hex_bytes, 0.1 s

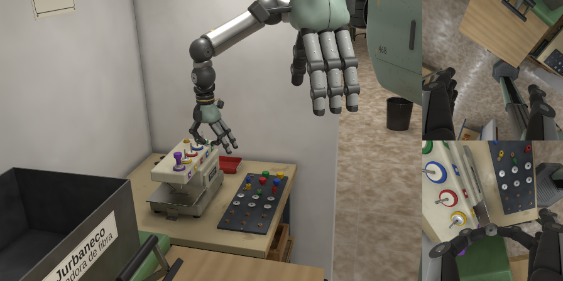R -45 555 1338, 0 100 0, 87 0 -50, 18, tips 0 -21 129, 23 86 141, 0 15 131, -23 86 141. L 140 179 624, 0 100 0, -16 0 99, 126, tips 0 76 145, 23 -74 147, 0 -74 147, -23 -74 147. Base. Camera 803, -3 37 93, 100 7 0

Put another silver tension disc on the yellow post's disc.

7F16ED7FF7F3801793F9E800800800800800800800800800800800800800800800800800800000800800800800800800800800800800800800800800800
